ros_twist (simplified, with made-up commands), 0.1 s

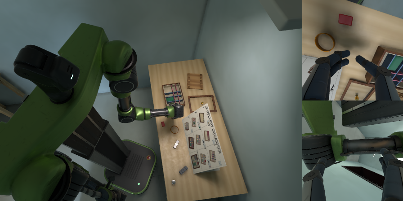R 66 -219 1421, -76 9 64, -63 8 -77, 126, tips 0 -75 146, 12 74 147, -12 74 147. L 278 420 885, 0 1 -100, -61 79 0, 14, tips 0 16 144, 12 -14 146, -12 -15 145. Base. Camera 374 -134 2184, -21 42 -88, 93 36 -4

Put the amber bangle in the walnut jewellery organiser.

right_twist: {linear: {x: 0.000, y: 0.000, z: 0.000}, angular: {x: 0.00, y: 0.00, z: 0.00}}
right_gripper: {position: 0.126}
right_thumb: {thumb_x: 0.000, thumb_y: 0.000, thumb_z: 0.000}
right_index: {index_x: 0.000, index_y: 0.000, index_z: 0.000}
right_middle: {middle_x: 0.000, middle_y: 0.000, middle_z: 0.000}
left_twist: {linear: {x: 0.060, y: -0.146, z: -0.023}, angular: {x: -0.01, y: -0.01, z: 0.13}}
left_gripper: {position: 0.017}
left_thumb: {thumb_x: 0.000, thumb_y: 0.000, thumb_z: 0.000}
left_index: {index_x: 0.000, index_y: 0.000, index_z: 0.000}
left_middle: {middle_x: 0.000, middle_y: 0.000, middle_z: 0.000}
cmd_vel: {linear: {x: 0.000, y: 0.000}, angular: {z: 0.00}}
